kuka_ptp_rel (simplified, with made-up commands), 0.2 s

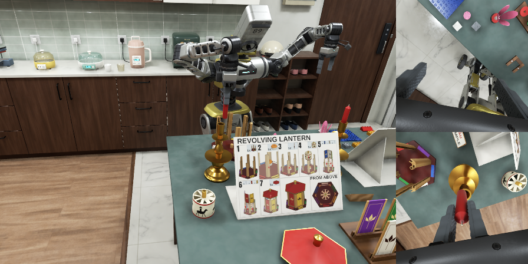R joints 133 47 -118 70 115 -105 133, 480 -357 360, 0 0 -100, 91 -41 0, 19. L joints 8 122 18 108 -50 102 -140, 303 364 373, 0 0 -100, 25 -97 0, 110. Torso joints 389. Base. Camera 1336 -893 746, -79 39 -47, 42 90 3

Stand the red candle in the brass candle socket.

R: PTP_REL {A1 -0.14, A2 0.82, A3 -0.23, A4 0.32, A5 -0.46, A6 0.28, A7 0.49}
R: GRIP(15.2)
